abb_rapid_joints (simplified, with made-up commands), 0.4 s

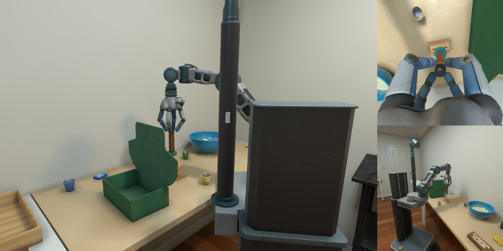R joints 3 -71 33 58 -36 89 16, 332 421 270, 0 0 -100, 3 100 0, 34, tips 0 -26 157, 26 0 157, 0 27 157, -27 0 157. Torso joints 580. Base. Camera -740 189 504, 97 13 -20, 13 -99 0
MoveAbsJ [3.2,-71.2,32.9,58.2,-36.1,88.8,15.7], v10, fine, tool0;
g_MoveTo 34.1;
Set_thumb [0.0,-26.5,156.8];
Set_index [26.3,0.0,156.9];
Set_middle [0.0,26.6,157.2];
Set_ring [-26.5,0.0,157.4];
Set_torso [580.3];
Set_base [0.0,0.0,0.0];

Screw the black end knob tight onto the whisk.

MoveAbsJ [-3.8,-60.8,33.1,58.0,-57.6,89.3,-18.8], v150, fine, tool0;
g_MoveTo 34.3;
Set_thumb [0.0,-25.9,156.7];
Set_index [25.9,0.0,156.8];
Set_middle [0.0,26.4,157.1];
Set_ring [-26.6,0.0,157.3];
Set_base [0.1,0.0,0.0];
